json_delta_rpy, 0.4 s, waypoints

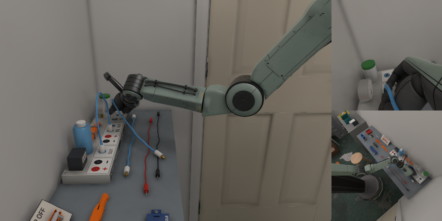R 837 48 63, 67 15 -73, 22 -98 0, 0, tips 23 44 129, 26 63 131, 8 52 84, -13 49 75. Base. Camera 106 768 467, 51 -77 -37, -84 -55 0

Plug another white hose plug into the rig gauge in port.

{"arm": {"position": {"x": -0.1, "y": 0.1, "z": -15.6}, "rotation": {"roll": 0.0, "pitch": 0.1, "yaw": 0.0}, "grip": 0.01, "thumb": {"thumb_x": 0.3, "thumb_y": 12.7, "thumb_z": -6.2}, "index": {"index_x": 1.9, "index_y": -12.8, "index_z": -7.2}, "middle": {"middle_x": 0.0, "middle_y": 0.0, "middle_z": -5.4}, "ring": {"ring_x": 0.0, "ring_y": 1.1, "ring_z": -5.0}}}
